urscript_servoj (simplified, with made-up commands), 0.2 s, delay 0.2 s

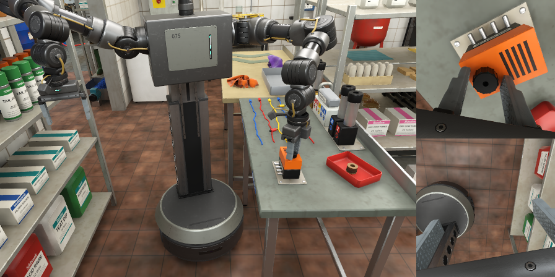R joints -19 121 16 123 -69 21 137, 376 -482 260, 0 0 -100, 0 -100 0, 110. L joints 98 25 -114 82 -70 10 2, 590 242 105, 0 0 -100, -57 82 0, 38. Torso joints 761. Base. Camera 1327 -232 660, -84 20 -50, 25 97 -4
right: servoj([-0.3319, 2.1108, 0.2863, 2.1520, -1.2016, 0.3683, 2.3901])
right: rq_move(0)
left: servoj([1.7064, 0.4389, -1.9913, 1.4367, -1.2247, 0.1674, 0.0354])
left: rq_move(166)
set_torso([0.761])
set_base([0.000, 0.000, 0.0000])

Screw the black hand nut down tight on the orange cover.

right: servoj([-0.3298, 2.1117, 0.2865, 2.1518, -1.2027, 0.3710, 2.3899])
left: servoj([1.7009, 0.4428, -1.9757, 1.4326, -1.2376, 0.1640, 0.9686])
set_torso([0.760])
set_base([0.000, 0.000, -0.0003])
